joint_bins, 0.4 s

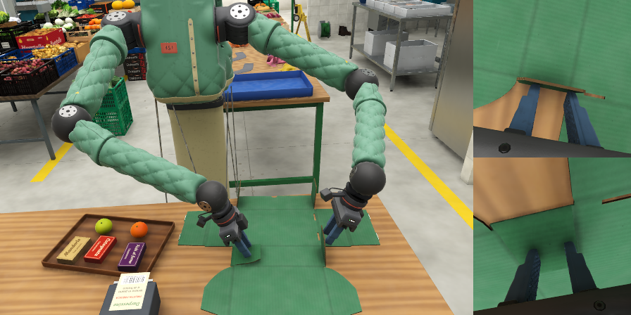R joints 71 10 -98 73 -97 50 -22, 813 216 24, 4 42 -91, -100 9 0, 30. L joints 53 54 -63 77 95 -76 -81, 833 451 73, -4 -42 -91, -100 8 0, 30. Torso joints 800. Base. Camera 1626 214 778, -88 -1 -48, 2 100 -6

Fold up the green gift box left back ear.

128 128 128 128 128 128 128 70 124 121 124 133 122 137 138 70 127 128 128 128
